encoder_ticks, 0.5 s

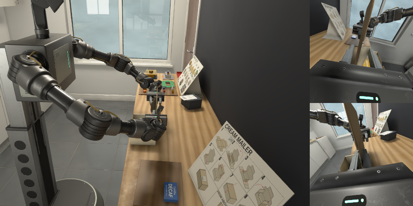R joints 64 29 -91 66 -3 51 -118, 620 -46 175, 0 100 -5, 100 0 0, 10. L joints 66 31 -97 65 5 55 -113, 621 75 174, -1 -100 -5, -100 1 0, 43. Torso joints 792. Base. Camera 581 -1184 746, 3 91 -41, 100 -1 4
2781,2377,1016,2799,2012,2632,700,10,2802,2400,949,2783,2105,2678,761,43,792,0,0,2048

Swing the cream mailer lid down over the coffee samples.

2781,2377,1016,2801,2012,2632,700,5,2801,2393,950,2795,2105,2657,762,16,792,0,0,2048
